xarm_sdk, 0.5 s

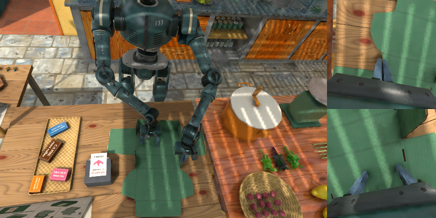R 521 60 17, 27 1 -96, 3 -100 0, 80. L 639 237 71, 29 0 -96, 3 -100 0, 2. Base. Camera 991 22 1023, -57 10 -81, 0 99 12
right.set_servo_cartesian([521.5, 59.8, 16.8, 180.0, -15.4, 1.6])
right.set_gripper_position(616)
left.set_servo_cartesian([638.8, 237.2, 71.3, 179.8, -16.7, 1.6])
left.set_gripper_position(16)
base.move(0.0, 0.0, 0.0)

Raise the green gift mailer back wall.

right.set_servo_cartesian([521.2, 58.5, 3.0, 179.9, -15.1, 1.6])
right.set_gripper_position(619)
left.set_servo_cartesian([607.9, 237.9, 80.2, 179.9, -27.2, 1.9])
left.set_gripper_position(0)
base.move(0.1, 0.0, 0.0)
